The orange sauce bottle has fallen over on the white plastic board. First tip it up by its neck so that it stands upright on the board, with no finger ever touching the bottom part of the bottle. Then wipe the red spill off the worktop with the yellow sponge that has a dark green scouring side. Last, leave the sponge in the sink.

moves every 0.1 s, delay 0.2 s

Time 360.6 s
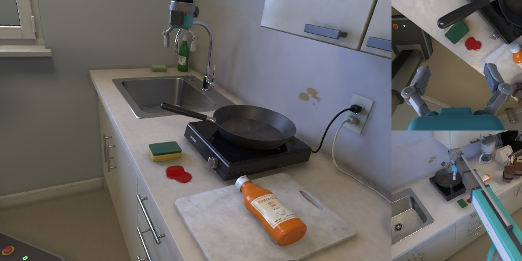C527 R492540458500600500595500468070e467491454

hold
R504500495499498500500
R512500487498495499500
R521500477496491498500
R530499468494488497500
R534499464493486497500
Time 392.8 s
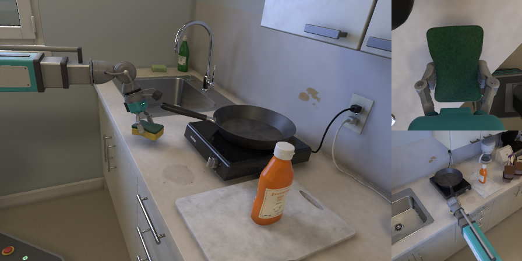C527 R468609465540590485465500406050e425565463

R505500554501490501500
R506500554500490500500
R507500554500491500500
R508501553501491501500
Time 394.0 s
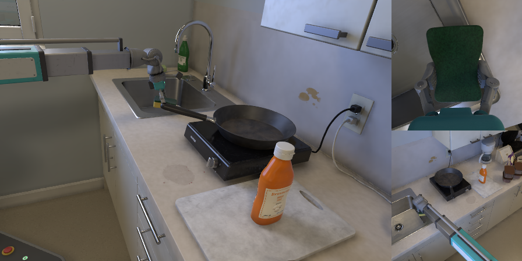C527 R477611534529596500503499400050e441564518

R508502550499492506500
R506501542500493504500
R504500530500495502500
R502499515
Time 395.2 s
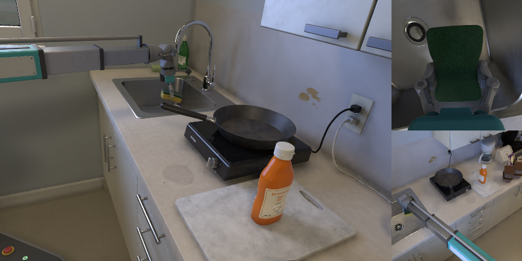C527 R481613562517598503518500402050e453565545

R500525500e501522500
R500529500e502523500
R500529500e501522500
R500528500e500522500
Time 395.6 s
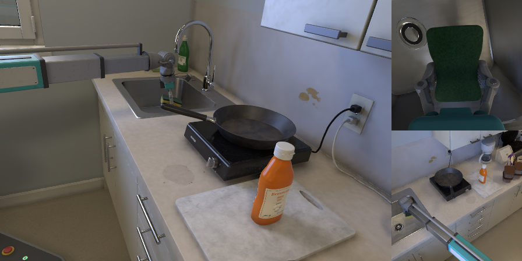C527 R481622562517599503518500402050e453573545

R500529500e500522500
R500528500e500522499
R500528499e500522499
R500528499e500522499
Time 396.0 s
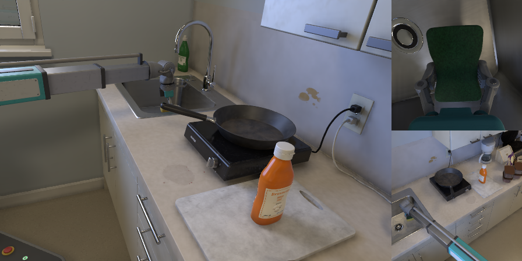C527 R481632562516599503518500402050e454583545

R500528500e500522500
R500528500e500522500
R500528500e500522500
R500528500e500522500
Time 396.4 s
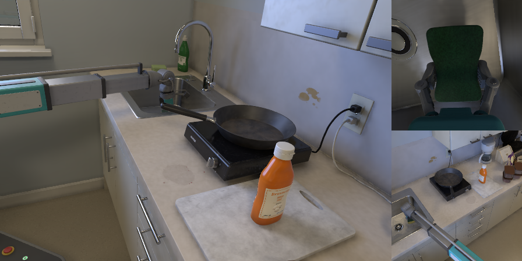C527 R481642562516599503518500402050e454593545

R500528500e500522500
R500527500e500522500
R500524500e499522500
R500518500e498519499
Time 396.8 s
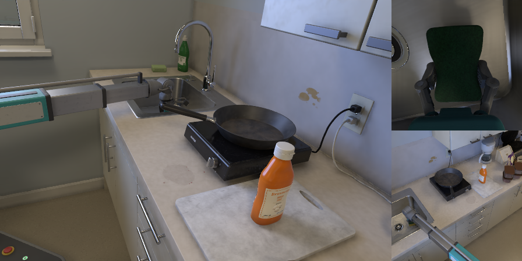C527 R481652562516599503518500402050e454603545

R500510500e499510499
hold
hold
hold
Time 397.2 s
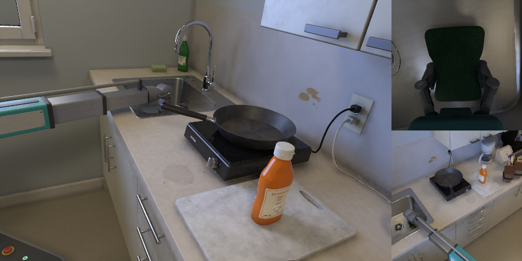C527 R481658562517598503518500402051e453610545

hold
R500500500500500500520
hold
hold
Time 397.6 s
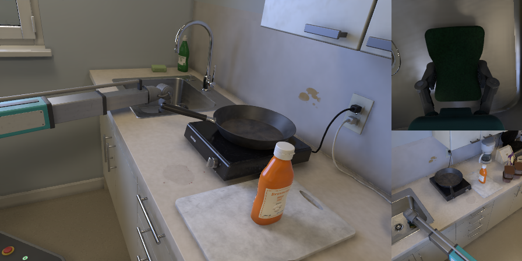C527 R481658562517598503518500402051e453610545

hold
hold
hold
hold
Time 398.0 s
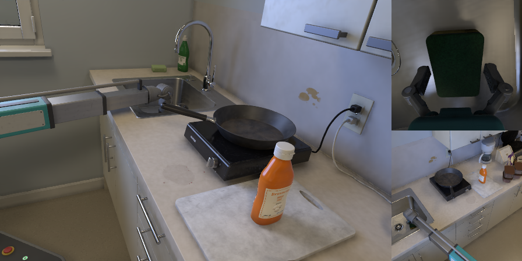C527 R481658562517598503518500402070e453610545

hold
R500498500
R500494500e500494500
R500488500e500488500
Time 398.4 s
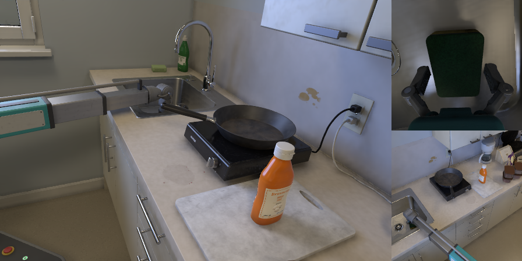C527 R481658562517598503518500402070e453610545

R499481500e499482499
R499475500e499478499
R500470500e498477499
R500471500e499478499
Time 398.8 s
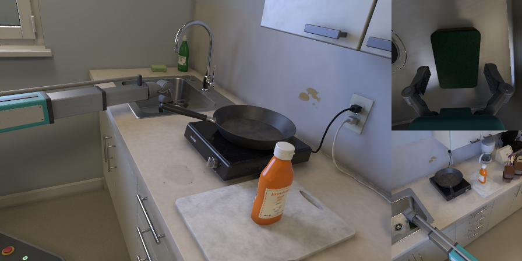C527 R481652562517598503518500402070e453606545

R500471500e499478499
R500471500e500478499
R500471500e500478499
R500471500e500478499
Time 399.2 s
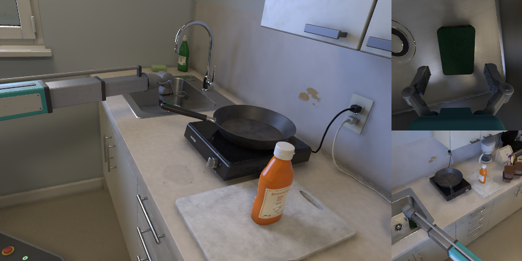C527 R481642562518598503518500402070e453595545

R500471499e500478499
R500471500e500478499
R500471500e500478500
R500472500e500478500
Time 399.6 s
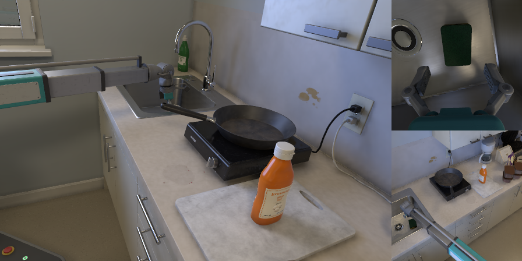C527 R481632562518598503518500402070e453585545

R500476500e501478500
R500483500e501483500
hold
R500499500
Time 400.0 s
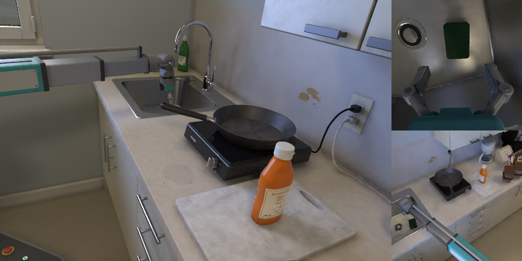C527 R481622562517598503518500402070e453575545

hold
hold
hold
hold
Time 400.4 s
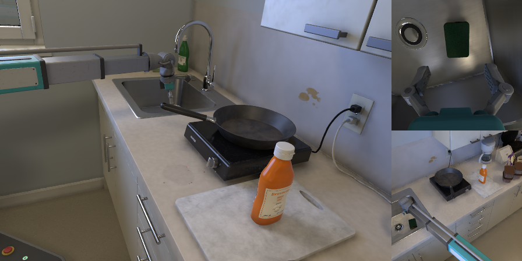C527 R481622562517598503518500402070e453573545

hold
hold
hold
hold
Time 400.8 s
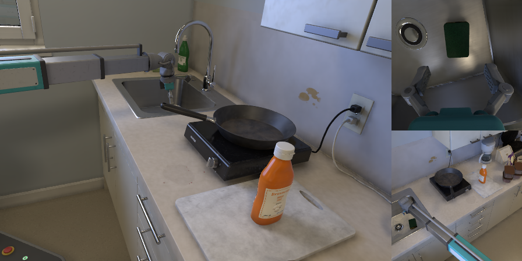C527 R481622562517598503518500402070e453573545

hold
hold
hold
hold
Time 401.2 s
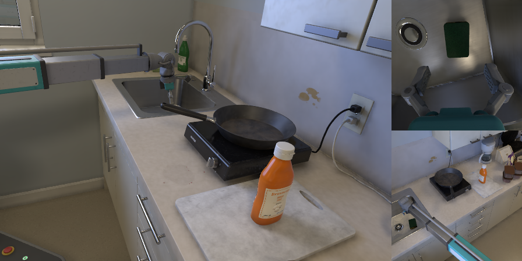C527 R481622562517598503518500402070e453573545

hold
hold
hold
hold
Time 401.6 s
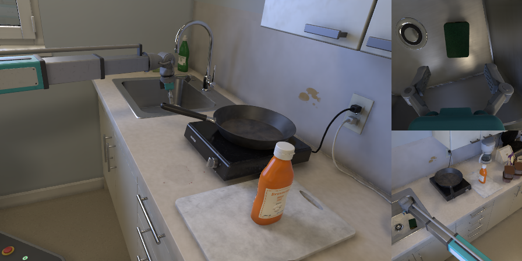C527 R481622562517598503518500402070e453573545

done
